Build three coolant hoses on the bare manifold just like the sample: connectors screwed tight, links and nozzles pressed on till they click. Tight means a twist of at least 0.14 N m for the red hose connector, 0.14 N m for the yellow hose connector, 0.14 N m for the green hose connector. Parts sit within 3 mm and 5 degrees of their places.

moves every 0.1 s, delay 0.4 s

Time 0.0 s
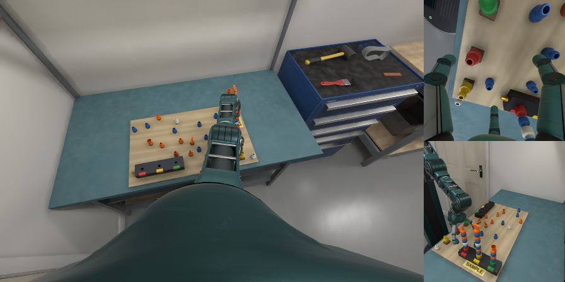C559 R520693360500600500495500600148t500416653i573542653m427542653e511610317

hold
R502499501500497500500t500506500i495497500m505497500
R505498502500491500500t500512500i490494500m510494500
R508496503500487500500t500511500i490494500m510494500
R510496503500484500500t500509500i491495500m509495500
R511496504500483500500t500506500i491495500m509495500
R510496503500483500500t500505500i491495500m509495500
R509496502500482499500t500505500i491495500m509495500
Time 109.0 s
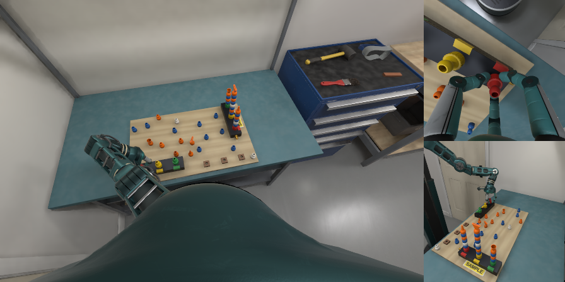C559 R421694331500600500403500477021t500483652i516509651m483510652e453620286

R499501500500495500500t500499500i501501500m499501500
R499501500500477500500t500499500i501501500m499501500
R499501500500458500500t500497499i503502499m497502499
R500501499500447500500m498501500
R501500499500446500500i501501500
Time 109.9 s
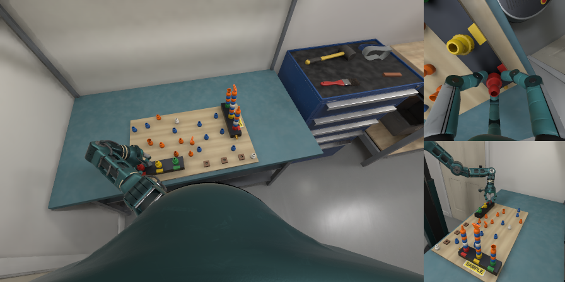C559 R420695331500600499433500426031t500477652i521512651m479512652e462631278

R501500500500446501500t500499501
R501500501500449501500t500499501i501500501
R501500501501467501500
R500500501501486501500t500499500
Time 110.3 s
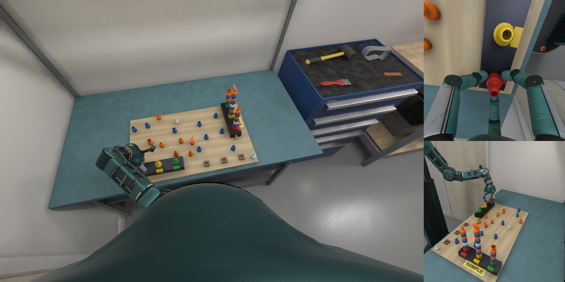C559 R420695331501600499504499400031t500477652i521512652m479512652e472638271

hold
hold
hold
R501500500
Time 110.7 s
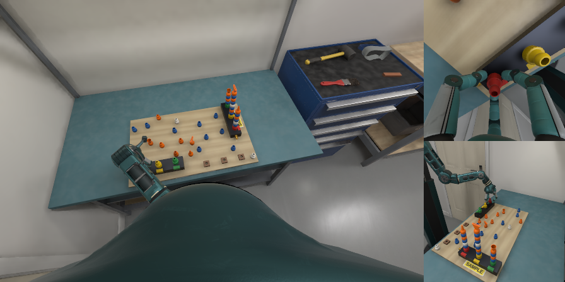C559 R420694331500600500558500419033t500476653i521512653m479512652e477640271

R502500500
R502500499
hold
hold
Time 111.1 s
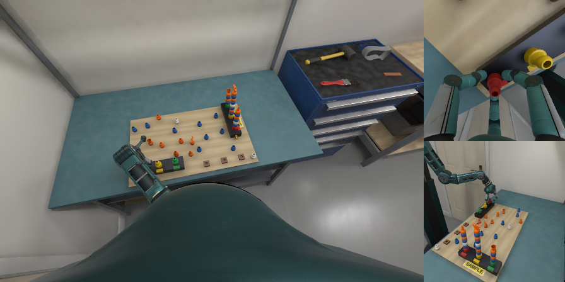C559 R420694331500600500559501419033t500475653i521512653m479512652e478640271

hold
R500500500500501499500t500505500i495497500m504498500
hold
R499500500500502500500t500505500i495497500m504498500
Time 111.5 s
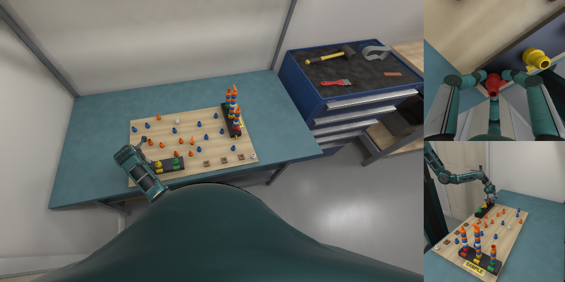C559 R421695331500600500559500419033t500475653i521512653m479512652e478641270

R500501500499505500500t500500499i495497500m504497500
R500501500499523500500t500505498i494496497m505497498
R500501499500542500500t500515493i482489489m518490490
R499500500500553500500t500525487i472484479m528484480
R499500500500555499500t500527485i470482477m531482477
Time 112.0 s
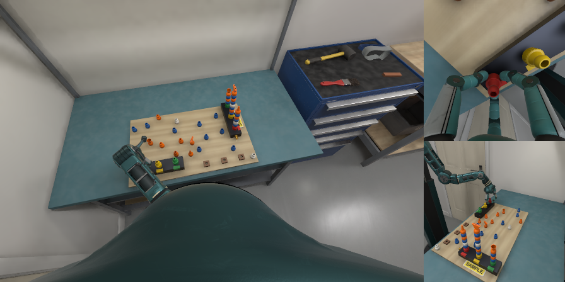C559 R420695331500600500557500418026t500478653i518510653m482511653e477640270

R499499500500556499500
R500499500501556499500
R500499501500556499500
R500499501500555499500
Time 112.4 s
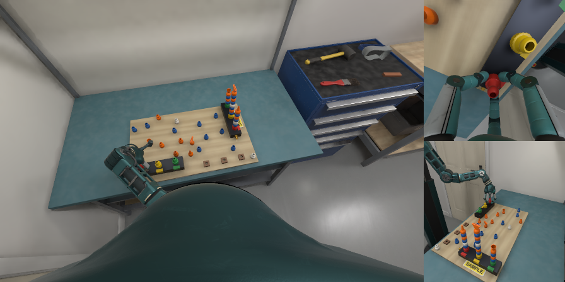C559 R420695331499600499502499400021t500480652i515509652m483510652e471637272

R500499501500555500500
R501499501500552500500
R502498501500534500500
hold
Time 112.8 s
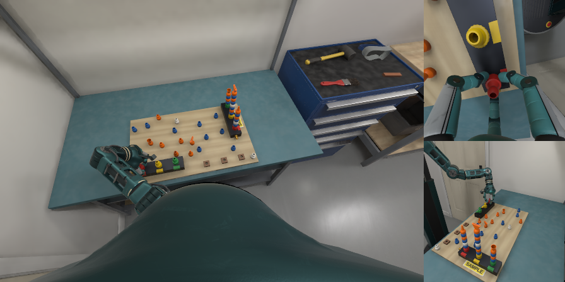C559 R420695331500600500430500428021t500480652i515509652m483510652e459628280

hold
R502498500499500500500
hold
hold
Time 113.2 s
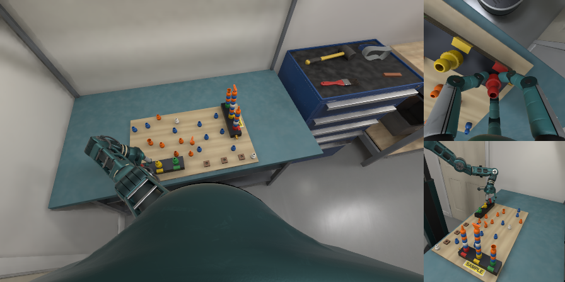C559 R421695331500600500402500479021t500480652i515509652m483510652e453619287

R501499500500500500500
hold
hold
hold
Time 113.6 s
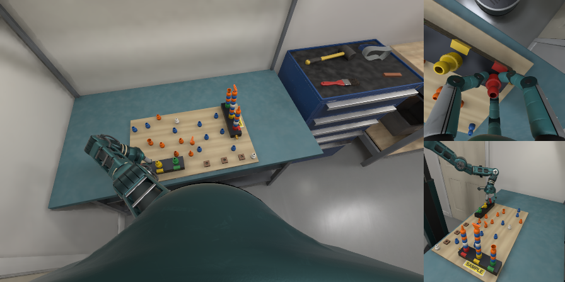C559 R421695331500600500402500480021t500480652i515509652m483510652e452618287

R502499500500499500500t500522489i474485482m526484482
R502499501500498500500t500510496i488493494m512493494
R502499501500497500500t500499500i500500501m500500501
R502499501500494501500t500499500i501500500m499500500
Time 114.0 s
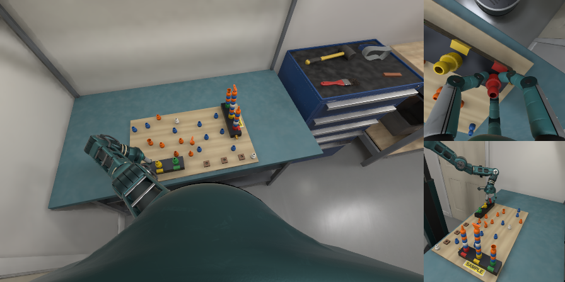C559 R420695331500600500402500480021t500480652i515509652m483510652e452618287

R502500501500477501500t500498499i501501499m499501499
R501500500500457501500t500498500i501501499m499501499
R501500499500446500500t500498500
R501500499500444500500t500499500i500500499m499501500
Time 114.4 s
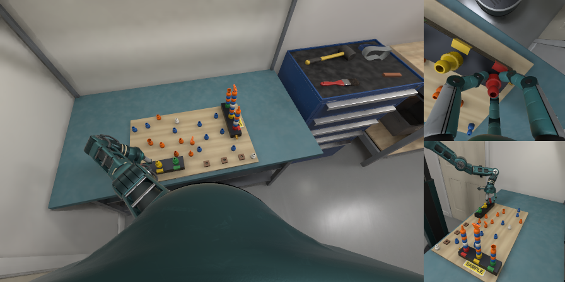C559 R420695331500600500403500476025t500478652i517510653m482511653e453619287

R500500500500445500500
R500501500501445501500t500501500
R500501500501445501500t500501500i503501500
R501500500500445501500t500499500m499501500
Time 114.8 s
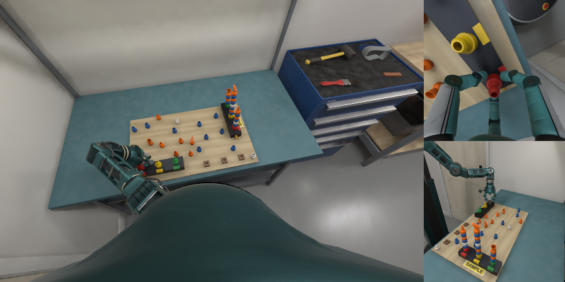C559 R420695331500600499439499420029t500476652i518510652m480511652e462631278

R501499500500445501500
R501500501500449501500
R500500501501466501500t500499501i501501501
hold
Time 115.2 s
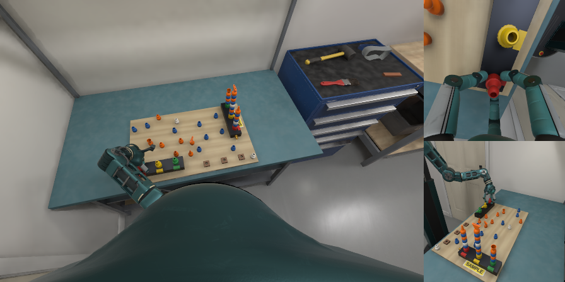C559 R420695331501600499514499401030t500477652i520511652m480512652e473638271

hold
hold
R500500500500500500500
hold
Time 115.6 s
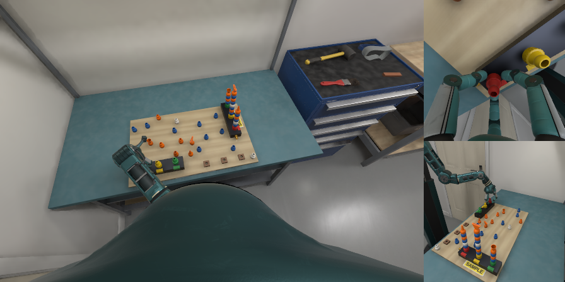C559 R420695331500600500559500419033t500475652i521512652m479512652e478640270

Rt500506500i495497500m503498501
R500500500500501500500
R500500500500502500500t500506500i495497500m504498500
Rt500500499i495497500m505497500
R501501499499513500500t500506498i493496497m507496497
R501501499499533500500t500516492i481489488m519489489
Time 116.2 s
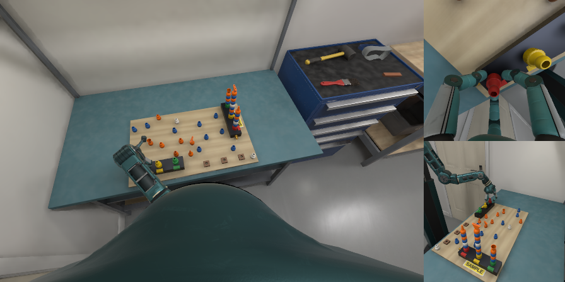C559 R420695331500600500559500419029t500478653i520511653m480512653e478640271

R500501499500549499500t500526487i472484480m528484480
R500500499500555499500t500526486i471483479m529483479
R500500499500556499500t500526486i471483479m530483479
R500500499500555499500t500526485i471483478m530482478
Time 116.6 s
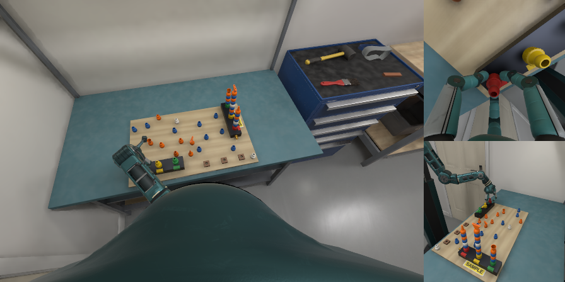C559 R420695331500600499547500412024t500479653i517510653m482510653e476640271

R500499499500556499500
R500499500500556499500i471483479m530482479
R500499500500556499500
R500499500500555500500i470482478m530482477
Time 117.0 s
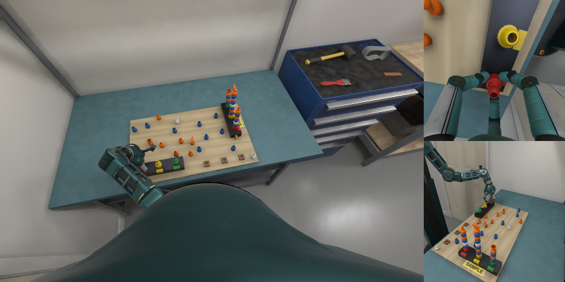C559 R420695331500600499473499404021t500481652i516509652m483510652e466635274

R501499500500543500500
R501499500500523499500
Rt500524487i473484480m528483480
Rt500525486i472483479m529482479
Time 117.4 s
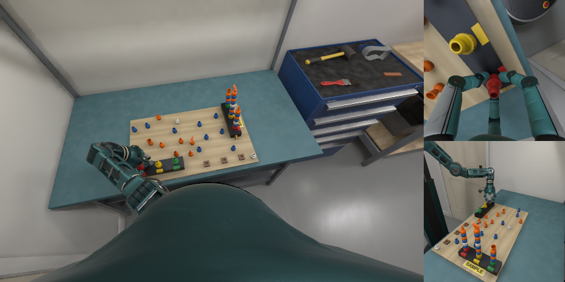C559 R420695331500600500413500451021t500481652i515509652m483510652e455623284

Rt500526485i470482477m530482477
Rt500514494i484490491m517490491
R501499500500498501500t500499500i499500500m501500500
Ri501500500m499500500
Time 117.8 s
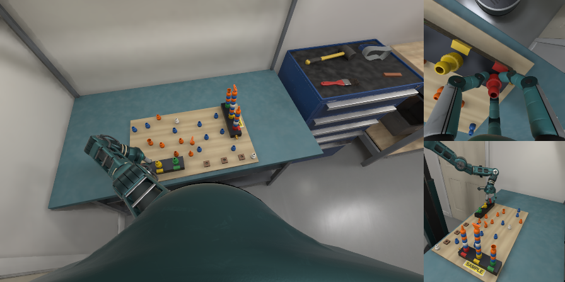C559 R421695331501600500402501480021t500481652i516509652m483510652e452618287

R501499500500497500500t500499500i501501500m499501500
R501500500500486500500t500499499i501501499m499500499
R500500500500466500500t500497499i502501499m499501499
R500500500500451500500t500497500i502501499m498501499
R500500500500446500500i502501500
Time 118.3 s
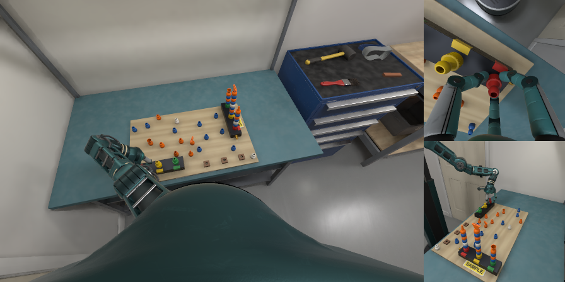C559 R420695331500600500402500479026t500479653i517510653m481511653e453619287

R501500499500445500500i502501500
R501500499500445501500
R501500500500445501500t500499500
R501500501501445501500i501501501m500500501
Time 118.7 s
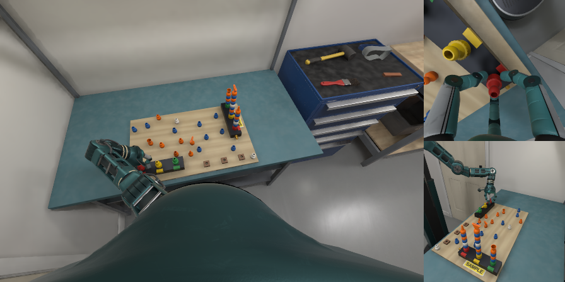C559 R420695331500600499425500434030t500476652i519511652m479512652e460629279

R500500500501445500500
R501501500500445500500
R500500501500457501500
R500500501500477501500
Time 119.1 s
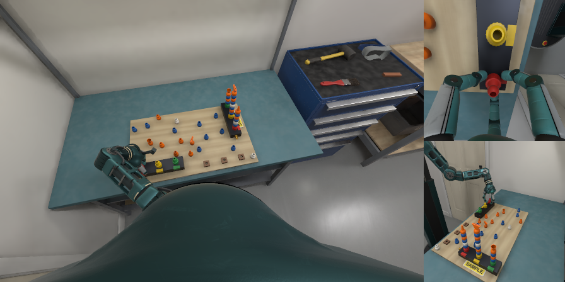C559 R420695331500600499494499400032t500475652i521512652m479512652e472638272

R500500500
hold
hold
hold
